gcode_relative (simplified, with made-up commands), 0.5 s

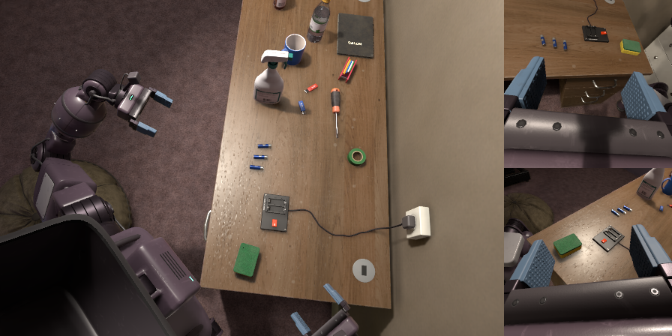R 535 -253 286, 4 97 -24, 95 4 30, 94. L 525 383 281, 47 -81 -34, -85 -52 8, 94. Camera 416 -100 1146, 24 22 -94, 78 -63 5

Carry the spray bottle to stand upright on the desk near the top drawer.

T2 G91 G1 X91.5 Y-5.0 Z47.7 A12.9 B10.2 C-2.6 S94.0
